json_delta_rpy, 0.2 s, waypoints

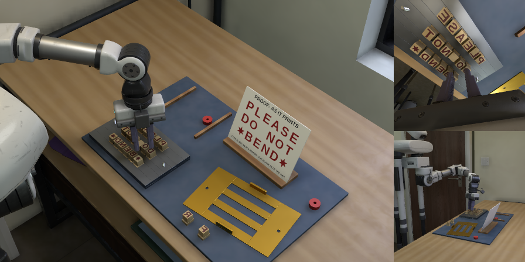R 606 0 66, -10 -12 -99, 76 -65 0, 23. Base. Camera -46 -636 1036, 56 41 -72, 59 -81 0

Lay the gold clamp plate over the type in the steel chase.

{"arm": {"position": {"x": 14.6, "y": -53.3, "z": 0.3}, "rotation": {"roll": 1.4, "pitch": -1.5, "yaw": -27.9}, "grip": 0.16}, "base": {"forward": 0.1, "left": 0.0, "turn_left": 0.0}}
